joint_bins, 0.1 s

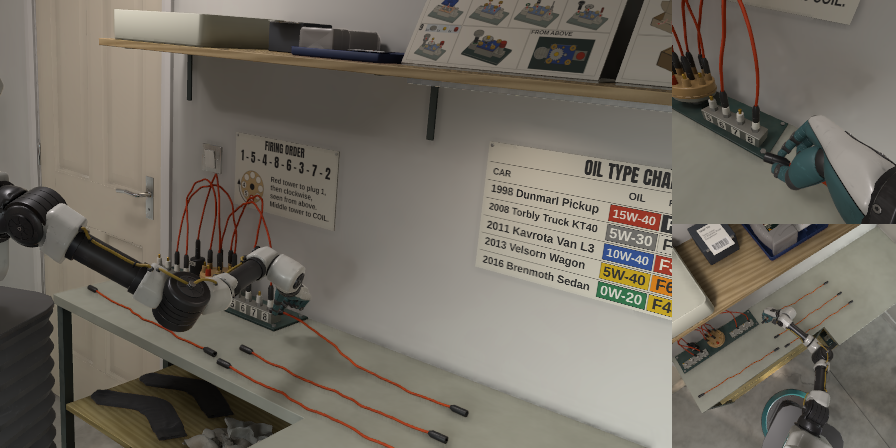R joints 16 59 78 79 -49 8, 525 -550 883, 24 40 -88, 94 -31 12, 4, tips 17 33 125, 16 57 126, 7 45 63, -10 43 56, -22 42 51. Torso joints 316. Base. Camera -1237 -1083 1595, 94 21 -25, 24 -97 6

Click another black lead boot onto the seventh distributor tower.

128 125 138 116 127 127 0 128 128 128 128 128 128 128 128 128 128 128 128 128 128 128 128 128 128 128
